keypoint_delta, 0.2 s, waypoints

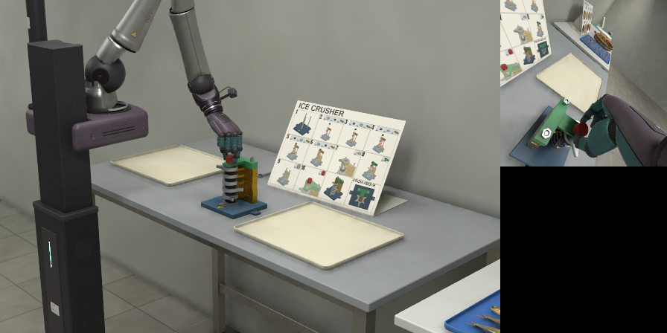R -58 649 2175, 0 100 0, 68 0 -73, 12, tips 15 27 124, 15 64 125, 6 44 72, -10 40 64, -22 39 58. Base. Camera 813, 0 30 95, 100 0 0

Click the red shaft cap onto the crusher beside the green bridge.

R500498500504500496498500503t500502500i500500500m500500500r500500500l500500500 B500500500
